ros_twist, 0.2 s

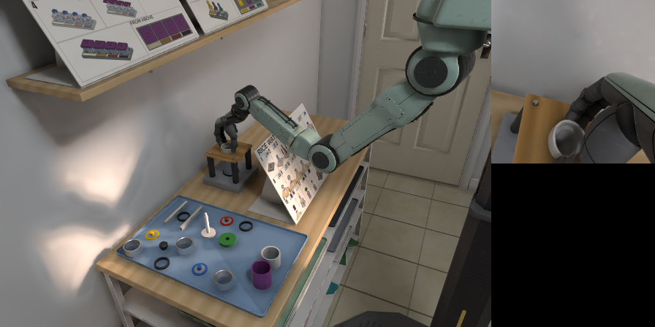R 783 -66 159, 0 0 -100, 96 -29 0, 52, tips 20 20 149, 31 91 150, 8 91 150, -13 52 68. Base. Camera -70 902 877, 53 -66 -53, -80 -59 -6

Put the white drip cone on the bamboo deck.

twist: {linear: {x: 0.000, y: 0.000, z: 0.010}, angular: {x: 0.00, y: 0.00, z: 0.00}}
gripper: {position: 0.053}
thumb: {thumb_x: 0.000, thumb_y: -0.010, thumb_z: 0.000}
index: {index_x: 0.000, index_y: 0.006, index_z: -0.005}
middle: {middle_x: 0.000, middle_y: 0.011, middle_z: 0.000}
ring: {ring_x: 0.000, ring_y: 0.000, ring_z: 0.000}
cmd_vel: {linear: {x: 0.000, y: 0.000}, angular: {z: 0.00}}
